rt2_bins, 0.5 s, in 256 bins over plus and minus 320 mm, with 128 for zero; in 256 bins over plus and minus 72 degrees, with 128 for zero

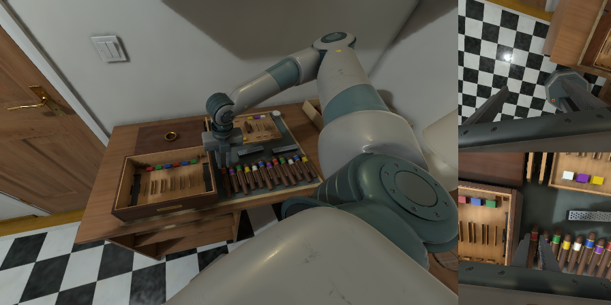R 433 -257 899, 0 0 -100, -42 -91 0, 22. L 483 375 1102, 0 0 -100, 0 -100 0, 128. Base. Head -37 50. Camera 116 -46 1435, 51 -38 -77, -60 -80 0

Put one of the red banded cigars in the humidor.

0 128 128 128 128 128 128 211 128 128 128 128 128 128 0 128 128 128 128 128
